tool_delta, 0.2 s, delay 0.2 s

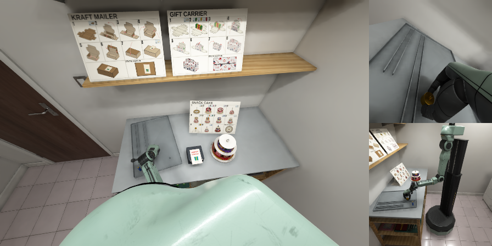R -246 936 403, -1 100 0, 5 0 100, 16, tips 20 31 149, 20 81 150, 8 52 90, -13 49 80. Base. Head -43 52. Camera 1761, 0 79 62, 100 0 0

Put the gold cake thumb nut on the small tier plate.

R500500500500500500484t500507499i501491498m500500498r500500498 B500500500
